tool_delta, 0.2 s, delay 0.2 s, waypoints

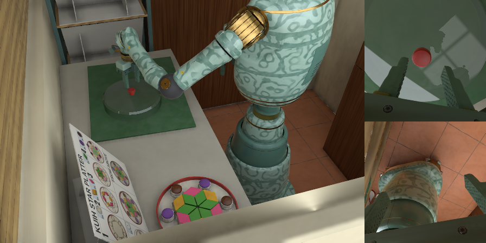R 236 1041 1557, -1 100 -1, 56 1 83, 110. L -214 915 1256, 0 100 0, 67 0 74, 50. Base. Camera 1034, 0 67 74, 100 0 0

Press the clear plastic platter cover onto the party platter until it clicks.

R500500499499500500500 L501494520500500500500 B500500500
